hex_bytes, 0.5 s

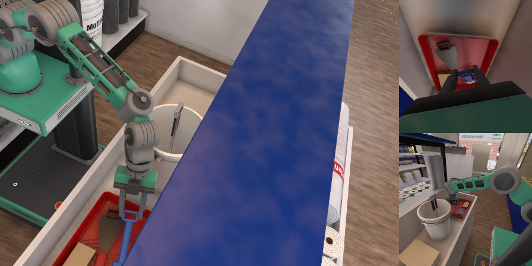R -31 892 416, -3 92 -39, 100 0 -7, 44. Camera 1019, 15 76 64, 98 -19 0

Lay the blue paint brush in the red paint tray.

A3394FB1683CB7495EB13
